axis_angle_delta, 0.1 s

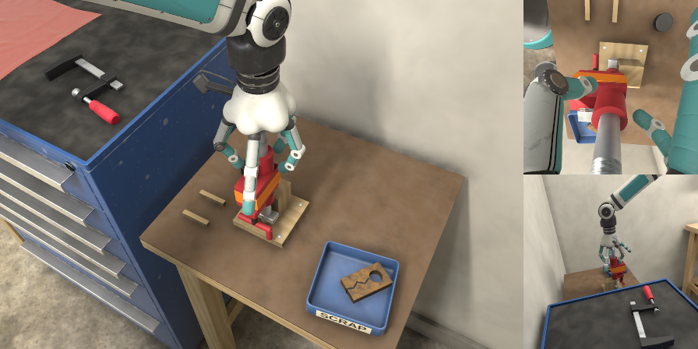R 646 -12 969, -4 -2 -100, 84 -55 -2, 58, tips 0 -38 147, 109 -35 133, 21 30 146, -22 30 147, -109 -36 132. Base. Camera 338 -395 1504, 40 51 -76, 74 -67 -5

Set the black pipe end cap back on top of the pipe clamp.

position: 0.1 0.0 1.7; rotation: -0.09 0.09 0.99 0.3; gripper: 5.9; thumb: 0.0 0.0 0.0; index: 0.3 -0.1 -0.3; middle: 0.0 0.1 0.0; ring: 0.0 0.0 0.0; little: -0.3 -0.1 -0.2
base: 0.0 0.0 0.0
